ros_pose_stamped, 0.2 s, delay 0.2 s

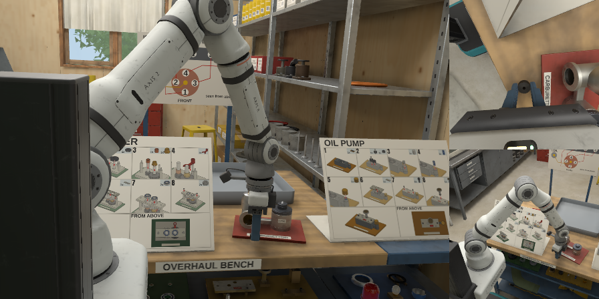R 348 -400 40, -1 0 -100, 97 -24 -1, 25. Base. Camera -598 -145 476, 96 -17 -22, -16 -99 5
pose: {position: {x: 0.3481, y: -0.4000, z: 0.0404}, orientation: {x: -0.788, y: -0.616, z: 0.002, w: 0.003}}
gripper: {position: 0.0255}
base: {forward: 0.0000, left: 0.0000, turn_left: 0.000}

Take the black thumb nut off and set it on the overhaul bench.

pose: {position: {x: 0.3458, y: -0.3981, z: 0.0158}, orientation: {x: -0.788, y: -0.616, z: 0.003, w: 0.003}}
gripper: {position: 0.0216}
